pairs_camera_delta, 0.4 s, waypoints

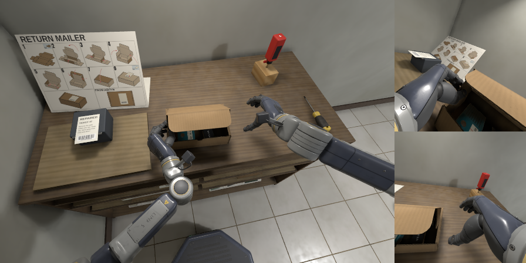R 176 -55 606, -40 17 90, 23 -93 28, 83, tips 15 -2 125, 21 96 125, 4 96 125, -12 96 122, -28 97 106. L -107 -18 635, 17 -63 76, 90 41 15, 2, tips 17 -37 124, 22 -56 127, 4 -53 125, -12 -46 121, -28 -49 110. Base. Camera 1473, 2 -50 -87

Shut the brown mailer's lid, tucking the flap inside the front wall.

R: position x=-10 y=-29 z=-25 rotation rx=-14.7 ry=+7.7 rz=-20.8 grip=+1 thumb thumb_x=+0 thumb_y=+0 thumb_z=+0 index index_x=+0 index_y=+1 index_z=+0 middle middle_x=+0 middle_y=+0 middle_z=+0 ring ring_x=+0 ring_y=+0 ring_z=+0 little little_x=+0 little_y=+0 little_z=+0 | L: position x=+0 y=+1 z=+1 rotation rx=-0.2 ry=+0.0 rz=+0.0 grip=-1 thumb thumb_x=-2 thumb_y=-5 thumb_z=-2 index index_x=-1 index_y=+10 index_z=-3 middle middle_x=+0 middle_y=+1 middle_z=-1 ring ring_x=+0 ring_y=+0 ring_z=+0 little little_x=+0 little_y=+0 little_z=+0 | base forward=+0 left=+0 turn_left=+0.0
